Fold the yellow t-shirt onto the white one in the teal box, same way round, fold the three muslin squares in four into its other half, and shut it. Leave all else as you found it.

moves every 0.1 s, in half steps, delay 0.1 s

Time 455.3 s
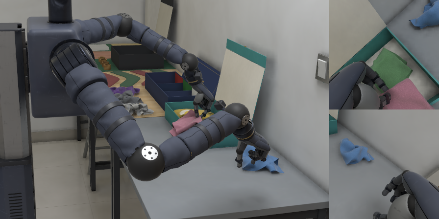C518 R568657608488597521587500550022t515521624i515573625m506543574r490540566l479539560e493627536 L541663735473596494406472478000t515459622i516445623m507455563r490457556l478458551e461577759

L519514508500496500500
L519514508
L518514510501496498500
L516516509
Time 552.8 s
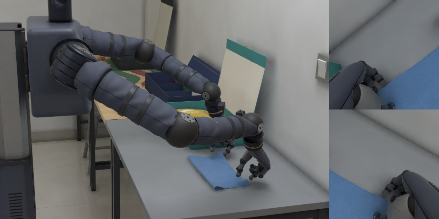C518 R573681635460590515588534532021t515521624i515572625m506543574r490540566l479539559e514616564 L556681686469593483407466484022t515479624i515427626m506457574r490460566l479461559e484597731

R510482501499500496500 L511484503501502496500
R515472498500502492500 L516474503504504493500
R514466496503502489500 L516466501505506491500
R509464490505500489500 L509464497503512490500
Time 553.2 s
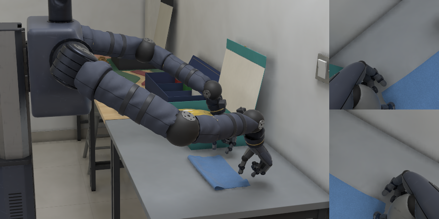C518 R576677635464592516590530532021t515521624i515572625m506543574r490540566l479539560e515614562 L559677687472595485406470486022t515479624i515427626m506457574r490460566l479461559e485595731

R505466485505498489500 L502466494503516490500
R503468478507498492500 L500470494503518490500e496478513
R502468471507500492500 L500472492502518492500e497478510
R500470465507500492500 L499474489502518492500
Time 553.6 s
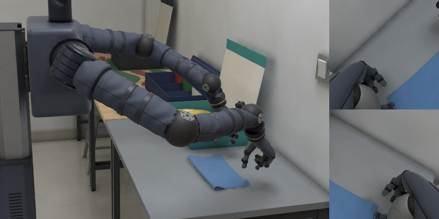C518 R577669632470593520592522533021t515521624i515572625m506543574r490540566l479539560e513612555 L560670686477597490403477496022t515479624i515427626m506457574r490460566l479461559e484590733

R497472461507500492500 L499474489502518492500
R495478467504498493500 L498480491502514494500
R497484476504498495500 L498486493501510496500
R498492487 L499494498501506498500
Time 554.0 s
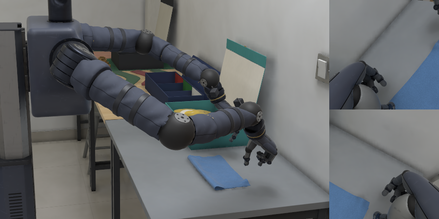C518 R577664625476594523593515535021t515521624i515572625m506543574r490540566l479539560e510610546 L560665684481598494402481507022t515479624i515427626m506457574r490460566l479461559e483588735

L500498500501502498500
hold
hold
R499498496501500498500 L497500495500506500500t500504500i500496499
